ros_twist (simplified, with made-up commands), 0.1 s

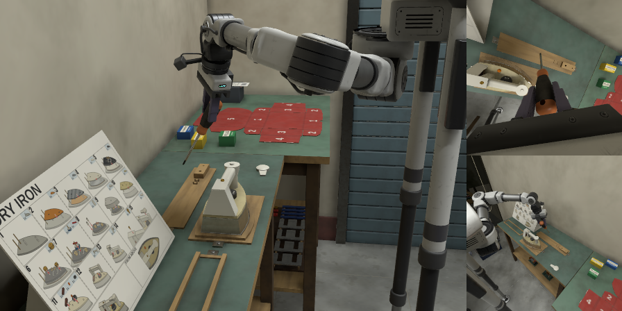R 649 -6 1052, 21 -21 -96, 52 -81 29, 32. Base. Camera 361 1179 1399, 18 -92 -36, -98 -18 -3

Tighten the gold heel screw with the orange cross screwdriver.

twist: {linear: {x: -0.078, y: 0.225, z: 0.126}, angular: {x: -0.14, y: 0.75, z: 0.33}}
gripper: {position: 0.022}
cmd_vel: {linear: {x: 0.000, y: 0.000}, angular: {z: 0.00}}
